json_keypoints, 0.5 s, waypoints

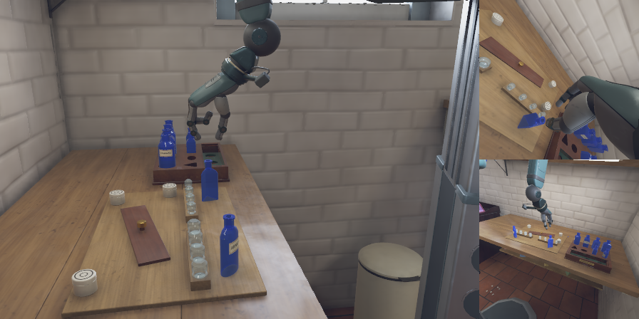R 456 44 971, 8 -20 -98, 93 38 0, 17, tips 15 24 125, 15 70 125, 7 44 74. Camera 145 840 1159, 28 -92 -28, -96 -29 0
{"arm": {"points": [446.0, 68.7, 1088.3, 438.5, 37.4, 971.2, 473.2, 51.5, 971.2], "thumb": [15.2, 24.1, 124.7], "index": [14.9, 69.7, 125.0], "middle": [6.7, 43.6, 74.1]}}

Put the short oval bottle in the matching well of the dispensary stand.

{"arm": {"points": [343.0, 198.6, 1084.5, 369.9, 157.8, 973.3, 390.9, 189.0, 973.3], "thumb": [15.2, 24.2, 124.7], "index": [14.7, 69.8, 124.9], "middle": [6.7, 43.5, 74.2]}}
